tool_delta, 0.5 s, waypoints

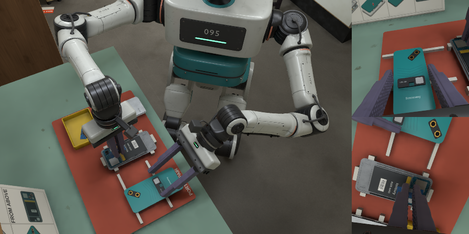R -153 805 430, 0 100 0, -78 0 -62, 8. L -33 815 343, -70 60 -38, -48 0 88, 66. Camera 870, 1 83 56, 100 -1 0

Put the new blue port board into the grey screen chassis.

R504433500500500392492 L500500500500500500500
